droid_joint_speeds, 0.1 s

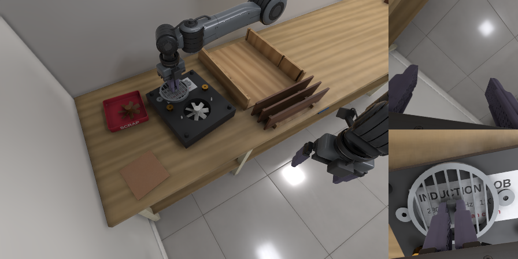R joints -2 -2 39 92 16 -89 -118, 316 -496 78, 0 0 -100, -89 46 0, 11. L joints 15 -7 -24 82 -3 -99 28, 483 35 162, 0 0 -100, 0 100 0, 94. Torso joints 639. Base. Camera 764 -181 628, -46 -23 -85, -43 90 -1

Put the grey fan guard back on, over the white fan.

[-0.02, 0.01, -0.02, 0.09, 0.01, -0.08, 0.02, 1.00, 0.00, 0.00, 0.00, 0.00, 0.00, 0.00, 0.00, 0.00, 0.001, 0.000, 0.000, 0.00]
